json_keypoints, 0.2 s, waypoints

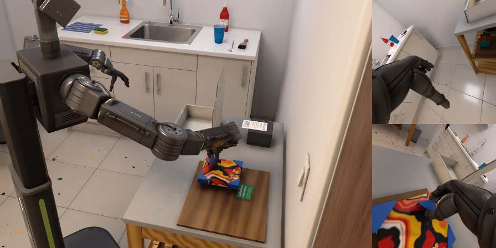R 514 -355 899, 0 0 -100, 28 96 0, 25, tips 12 20 105, 20 57 106, 5 58 105, -8 34 54, -18 33 48. L 466 352 953, 0 0 -100, -100 0 0, 81, tips 13 10 103, 18 -89 104, 3 -90 105, -11 -90 102, -24 -88 86. Base. Camera -294 -1221 1763, 52 68 -51, 80 -60 2
{"right": {"points": [514.1, -354.5, 1019.3, 507.6, -376.5, 899.4, 520.1, -333.1, 899.3], "thumb": [12.4, 19.7, 104.7], "index": [20.4, 57.1, 105.5], "middle": [5.1, 57.6, 105.4], "ring": [-7.9, 33.5, 53.6], "little": [-18.0, 32.6, 48.4]}, "left": {"points": [466.2, 352.3, 1072.8, 415.6, 352.3, 952.9, 516.2, 352.3, 952.7], "thumb": [12.7, 10.4, 103.3], "index": [17.7, -89.1, 104.2], "middle": [3.4, -89.5, 105.2], "ring": [-10.5, -90.1, 102.1], "little": [-23.6, -87.9, 85.7]}, "base": [0.0, 0.0, 0.000]}

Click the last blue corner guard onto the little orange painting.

{"right": {"points": [528.5, -304.3, 1019.6, 526.2, -319.6, 899.6, 530.2, -289.7, 899.5], "thumb": [12.4, 23.2, 104.8], "index": [20.1, 55.5, 105.3], "middle": [5.1, 56.0, 105.2], "ring": [-8.0, 33.6, 53.5], "little": [-17.8, 32.6, 48.8]}, "left": {"points": [466.2, 352.6, 1072.6, 415.8, 352.5, 952.7, 516.4, 352.5, 952.5]}}
